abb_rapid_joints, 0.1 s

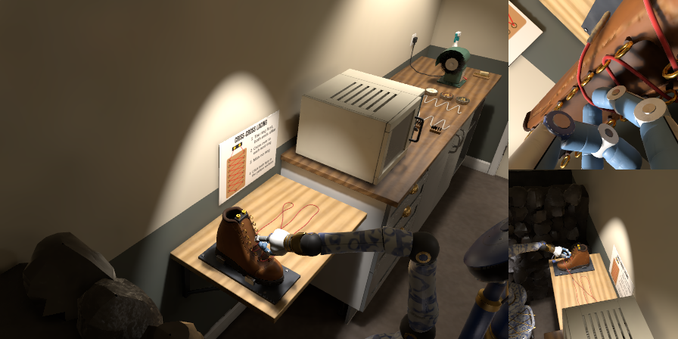R joints 12 6 27 103 -62 32 -34, 639 33 951, 82 -23 -52, 11 96 -26, 14, tips 0 27 99, 8 3 147, -8 4 147. Torso joints 257. Base. Camera 121 1125 2038, 38 -75 -54, -87 -48 5
MoveAbsJ [11.6,5.5,27.2,103.4,-62.3,31.7,-34.1], vmax, fine, tool0;
g_MoveTo 13.6;
Set_thumb [0.0,27.2,98.7];
Set_index [8.0,3.1,146.7];
Set_middle [-7.8,3.6,146.6];
Set_torso [256.6];
Set_base [0.0,0.0,0.0];

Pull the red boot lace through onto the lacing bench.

MoveAbsJ [10.2,5.6,27.4,102.4,-63.5,36.6,-31.5], vmax, fine, tool0;
g_MoveTo 9.7;
Set_thumb [0.0,27.0,99.1];
Set_index [5.2,3.0,145.6];
Set_middle [-4.7,2.7,145.3];
Set_base [-0.1,0.0,0.0];
